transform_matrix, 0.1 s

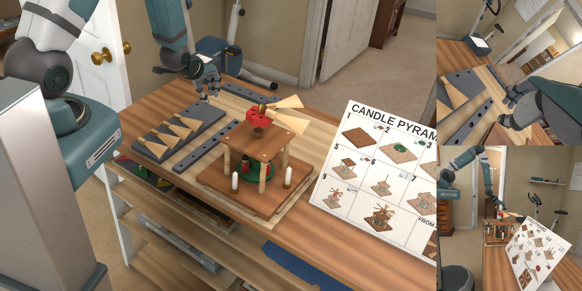R 526 -123 196, 11 -14 -98, 98 -14 13, 22, tips 15 28 125, 24 65 126, 6 65 125. Base. Camera -418 -545 843, 72 30 -63, 38 -92 -1
matrix: 0.155 0.981 0.113 0.526 0.981 -0.139 -0.139 -0.123 -0.121 0.133 -0.984 0.196; gripper: 0.022; thumb: 0.015 0.028 0.125; index: 0.024 0.065 0.126; middle: 0.006 0.065 0.125
base: 0.000 0.000 0.000

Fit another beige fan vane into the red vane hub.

matrix: 0.182 0.975 0.125 0.547 0.983 -0.180 -0.025 -0.077 -0.002 0.127 -0.992 0.164; index: 0.024 0.065 0.125; middle: 0.006 0.066 0.125
